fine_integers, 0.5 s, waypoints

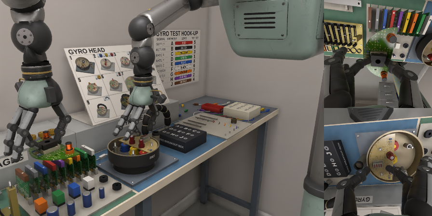R 426 49 118, 0 0 -100, 4 100 0, 36, tips 0 -28 145, 23 98 133, 0 26 146, -23 100 131. L 432 371 182, -1 -1 -100, -2 -100 1, 28, tips 0 24 145, 23 -77 145, 0 -22 145, -23 -80 145. Base. Camera -135 651 427, 60 -75 -28, -78 -63 0
42631,4851,11792,-577,-31391,53,3583,0,-2762,14457,2303,9822,13305,0,2591,14618,-2303,10039,13125,43226,37137,18228,31271,-331,-103,2809,0,2371,14465,2303,-7742,14500,0,-2208,14544,-2303,-8037,14456,0,0,0

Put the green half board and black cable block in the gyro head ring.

41997,-269,17639,2827,-31311,61,3551,0,-2749,14452,2303,10276,12917,0,2621,14612,-2303,10322,12843,43199,37119,18280,31282,-331,-99,1264,0,900,13918,2303,-7709,14514,0,-90,13744,-2303,-8029,14462,-21,10,0
